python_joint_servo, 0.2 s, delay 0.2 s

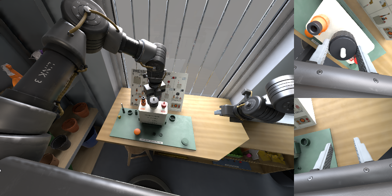R joints 113 51 -120 132 -64 -28 -15, 507 -321 233, 51 1 -86, 2 -100 0, 48. L joints 114 0 -126 89 -54 24 32, 544 48 221, 0 0 -100, 54 -84 0, 58. Torso joints 791. Base. Camera 129 14 687, 67 12 -73, 18 -98 0
right.servo_j([1.965, 0.898, -2.100, 2.307, -1.116, -0.485, -0.267])
right.gripper.move(0.048)
left.servo_j([1.984, -0.001, -2.203, 1.550, -0.942, 0.421, 0.556])
left.gripper.move(0.058)
torso.move(0.791)
base.move(0.000, 0.000, 0.000)

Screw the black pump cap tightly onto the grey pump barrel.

right.servo_j([1.966, 0.900, -2.100, 2.307, -1.116, -0.484, -0.269])
left.servo_j([2.011, -0.027, -2.260, 1.556, -0.880, 0.446, -0.302])
left.gripper.move(0.049)
